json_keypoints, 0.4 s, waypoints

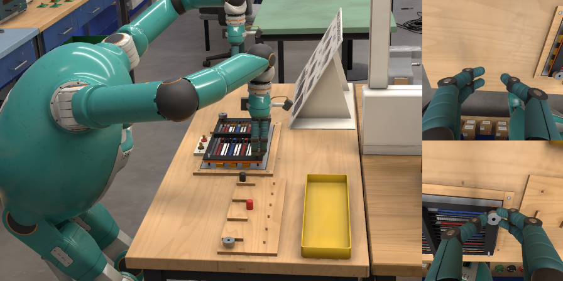R 520 -173 61, -5 -3 -100, 8 -100 3, 15, tips 0 -16 145, 12 14 146, -12 17 147. L 448 294 127, -1 0 -100, -7 -100 0, 27, tips 0 23 146, 12 -21 147, -12 -22 146. Base. Camera 576 -1830 779, -10 92 -39, 100 8 -6
{"right": {"points": [526.5, -169.0, 180.4, 518.7, -155.7, 60.1, 521.4, -190.6, 61.2], "thumb": [0.0, -16.2, 145.0], "index": [11.5, 14.5, 146.3], "middle": [-11.5, 17.3, 146.7]}, "left": {"points": [448.8, 294.2, 247.1, 446.2, 270.8, 127.1, 449.3, 317.9, 127.1], "thumb": [0.0, 22.7, 145.9], "index": [11.5, -21.5, 146.6], "middle": [-11.5, -21.7, 146.3]}, "base": [0.0, 0.0, 0.000]}

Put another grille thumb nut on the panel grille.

{"right": {"points": [526.5, -169.2, 174.0, 518.7, -156.2, 53.7, 521.4, -190.6, 54.8], "thumb": [0.0, -17.7, 145.0], "index": [11.5, 14.6, 146.3], "middle": [-11.5, 17.5, 146.7]}, "left": {"points": [449.0, 293.9, 247.1, 446.4, 270.4, 127.1, 449.5, 317.8, 127.1], "thumb": [0.0, 22.8, 145.9], "index": [11.5, -21.6, 146.6], "middle": [-11.5, -21.8, 146.3]}, "base": [-0.6, -0.6, 0.000]}
